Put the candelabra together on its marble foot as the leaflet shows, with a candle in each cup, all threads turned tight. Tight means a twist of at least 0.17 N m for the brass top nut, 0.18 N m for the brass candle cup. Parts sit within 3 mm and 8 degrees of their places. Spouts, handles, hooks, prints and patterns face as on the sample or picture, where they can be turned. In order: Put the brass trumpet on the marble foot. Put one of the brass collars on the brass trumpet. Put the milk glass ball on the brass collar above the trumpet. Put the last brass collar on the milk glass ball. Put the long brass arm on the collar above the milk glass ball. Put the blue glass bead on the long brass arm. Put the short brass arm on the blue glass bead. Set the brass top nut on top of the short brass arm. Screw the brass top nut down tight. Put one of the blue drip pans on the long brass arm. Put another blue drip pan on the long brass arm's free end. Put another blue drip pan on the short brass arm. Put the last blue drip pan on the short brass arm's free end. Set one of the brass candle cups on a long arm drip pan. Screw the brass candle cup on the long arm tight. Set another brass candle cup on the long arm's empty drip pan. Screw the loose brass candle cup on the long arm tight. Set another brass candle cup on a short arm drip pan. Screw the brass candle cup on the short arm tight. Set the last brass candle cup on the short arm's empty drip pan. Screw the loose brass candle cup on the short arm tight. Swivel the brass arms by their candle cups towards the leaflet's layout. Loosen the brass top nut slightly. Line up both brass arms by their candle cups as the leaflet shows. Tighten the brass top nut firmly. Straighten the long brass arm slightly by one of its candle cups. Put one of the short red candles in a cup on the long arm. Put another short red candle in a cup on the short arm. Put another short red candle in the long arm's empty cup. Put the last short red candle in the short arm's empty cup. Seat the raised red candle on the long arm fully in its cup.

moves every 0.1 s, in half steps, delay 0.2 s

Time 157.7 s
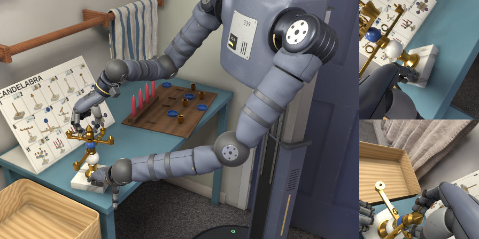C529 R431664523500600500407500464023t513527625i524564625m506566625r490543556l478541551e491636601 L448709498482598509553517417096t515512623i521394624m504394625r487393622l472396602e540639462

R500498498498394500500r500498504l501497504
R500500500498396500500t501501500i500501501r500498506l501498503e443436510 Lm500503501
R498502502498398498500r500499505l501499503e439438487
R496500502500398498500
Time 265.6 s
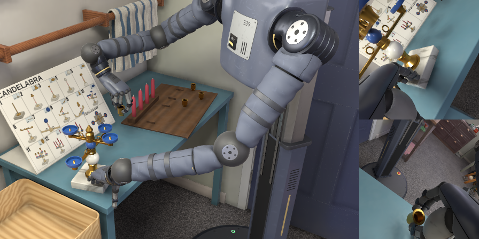C529 R452665564500600500589500454020t515529624i524564625m506563625r490542556l478541551e484617625 L448709498482598509552517416096t515512623i521401626m504394625r487393622l472396602e540639462

R465496459e469486459
R480500478e479484480
R491500491 Li500507501
Li500507502
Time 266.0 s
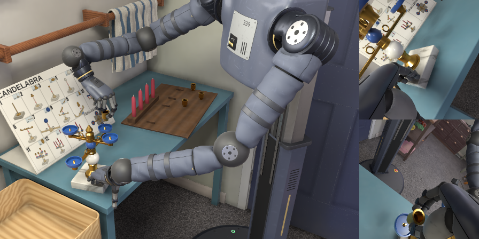C529 R440662549500600501590500456020t515529624i524564625m506563625r490542556l478541551e473614610 L448709498482598509552517416096t515512623i521401626m504394625r487393622l472396602e540639462

Li500507502
Li500508502
R500504500
R500514502 Li500507501
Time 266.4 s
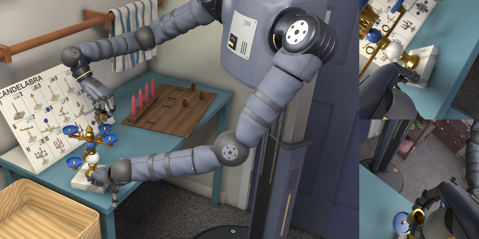C529 R439662549500600500590500456020t515529624i524564625m506563625r490542556l478541551e472613609 L448709498482598509552517416096t515512623i521401626m504394625r487393622l472396602e540639462

R500522502
R500526500 Li500506501
R500526500 Li500508502
R500520500 Li500509502
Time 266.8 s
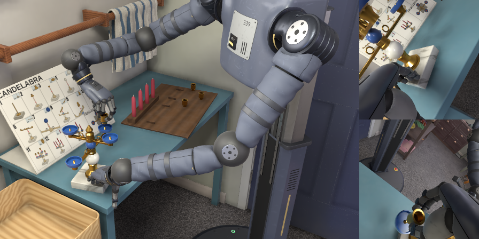C529 R439666549500600500590500456020t515529624i524564625m506563625r490542556l478541551e472614609 L448709498482598509552517416096t515512623i521401626m504394625r487393622l472396602e540639462

R498512500 Li500508502
Li500506501
hold
R500500500 Li501505501
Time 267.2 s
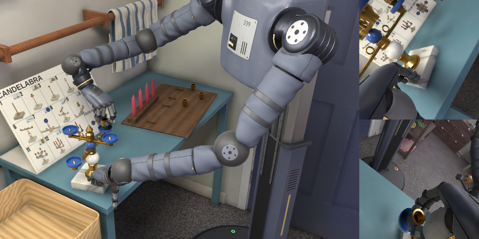C529 R439670549500600500590500456020t515529624i524564625m506563625r490542556l478541551e473615608 L448709498482598509552517416096t515512623i521402626m504394625r487393622l472396602e540639462

hold
hold
R500502500 L504504498
R500506500500504500500 L504500498i500505501
